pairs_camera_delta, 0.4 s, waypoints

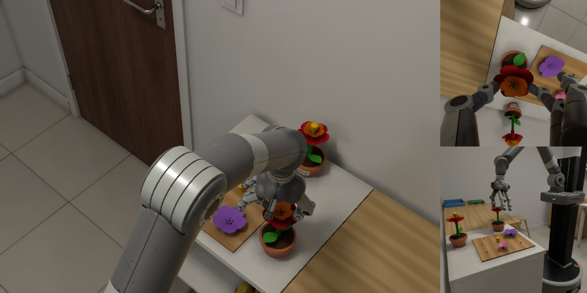R 150 152 1410, 9 54 84, -91 -29 28, 56, tips 0 -41 176, 30 95 176, 0 39 178, -30 106 172. Base. Camera 1337, -1 -67 -75

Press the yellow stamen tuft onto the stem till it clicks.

position x=-1 y=-4 z=-3 grip=-7 thumb thumb_x=+0 thumb_y=+6 thumb_z=+0 index index_x=+0 index_y=+30 index_z=-19 middle middle_x=+0 middle_y=-5 middle_z=+0 ring ring_x=+0 ring_y=+19 ring_z=-15 | base forward=+0 left=+0 turn_left=+0.0
